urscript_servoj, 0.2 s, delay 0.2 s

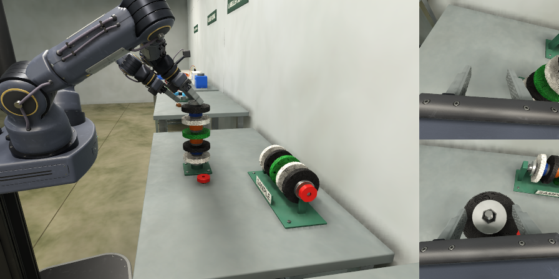R joints 7 57 57 105 72 -70 92, 541 8 291, 67 3 -74, 5 -100 0, 76. L joints 51 46 68 130 51 -56 93, 506 199 266, 76 -1 -65, -1 -100 0, 59. Torso joints 567. Base. Camera 247 -937 467, 33 89 -32, 94 -35 0
servoj([0.1181, 0.9863, 1.0026, 1.8409, 1.2607, -1.2242, 1.5974]) # right
rq_move(78) # right
servoj([0.8921, 0.8021, 1.1812, 2.2699, 0.8880, -0.9827, 1.6294]) # left
rq_move(118) # left
set_torso([0.567])
set_base([0.000, 0.000, 0.0000])

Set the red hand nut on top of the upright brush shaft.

servoj([0.1151, 0.9524, 1.0202, 1.8982, 1.2816, -1.2459, 1.6360]) # right
servoj([0.8927, 0.8011, 1.1819, 2.2709, 0.8882, -0.9827, 1.6300]) # left
rq_move(120) # left
set_base([0.000, 0.000, 0.0003])
